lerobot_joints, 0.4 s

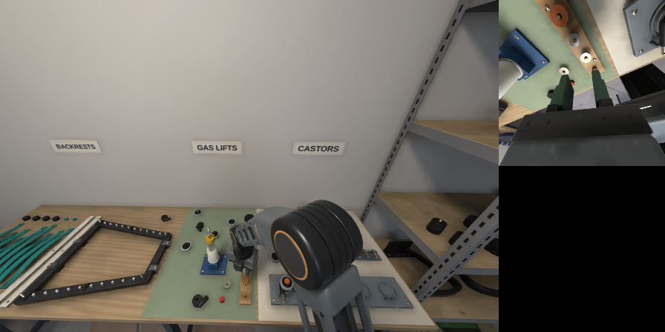R joints -31 23 120 1 37 53, 393 198 117, 0 1 -100, -38 -92 -1, 33. Torso joints 512. Base. Camera 30 168 766, 87 2 -49, 2 -100 0
{"j1.pos": -30.6, "j2.pos": 22.7, "j3.pos": 120.1, "j4.pos": 0.6, "j5.pos": 36.9, "j6.pos": 52.8, "grip.pos": 35, "t1.pos": 512.3, "forward.pos": 0.0, "left.pos": 0.0, "turn_left.pos": 0.0}

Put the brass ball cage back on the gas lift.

{"j1.pos": -29.9, "j2.pos": 33.1, "j3.pos": 121.3, "j4.pos": 0.7, "j5.pos": 25.2, "j6.pos": 51.9, "grip.pos": 35, "t1.pos": 512.4, "forward.pos": 0.0, "left.pos": 0.0, "turn_left.pos": 0.0}
